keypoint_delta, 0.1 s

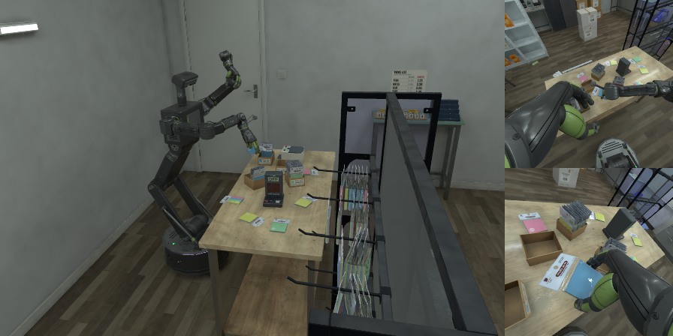R -29 918 2381, 13 98 17, 46 9 -88, 76, tips 15 3 124, 24 95 127, 7 93 125, -10 43 56, -22 41 51. L -168 539 2598, -29 87 -39, -92 -15 36, 36, tips 15 -22 124, 23 -72 125, 6 -72 125, -10 -40 66, -21 -39 60. Base. Camera 1091, -2 40 91, 100 4 0

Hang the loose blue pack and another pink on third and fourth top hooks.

R510482504521490507530487547t500520500i500498500m500484498r500500500l501499501 L519506484508494479502493490t500500500i500500500m500500500r500500500l500500499 B500500500
